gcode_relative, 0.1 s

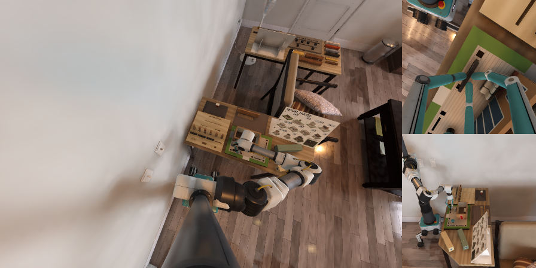R 382 -248 58, -6 -2 -100, 99 -13 -5, 12, tips 0 -13 200, 10 6 200, -11 7 199. Base. Camera 30 1 1212, 35 8 -93, 20 -98 -1

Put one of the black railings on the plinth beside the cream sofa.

G91 G1 X-0.6 Y-0.1 Z1.7 A0.2 B-0.8 C0.0 S6.5
M100 (thumb) 0.0 -2.5 -0.2
M100 (index) -1.1 -1.0 0.1
